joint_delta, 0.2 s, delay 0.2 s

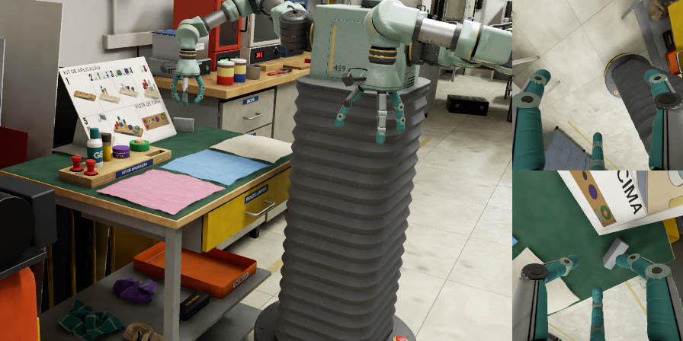R joints 72 138 -107 97 -97 71 -95, -53 -678 929, 1 1 -100, -88 -48 -1, 62, tips 0 -39 147, 34 19 147, -34 19 147. L joints 95 42 -82 119 -122 121 -53, 417 175 1065, 0 0 -100, 0 -100 0, 142, tips 0 82 147, 71 -41 147, -71 -41 147. Torso joints 403. Base. Camera 1721 597 1382, -83 -46 -31, -50 87 6

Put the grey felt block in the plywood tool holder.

R588459392357519464408501t500500500i500500500m500500500 L501501500500500500499500 B500500500
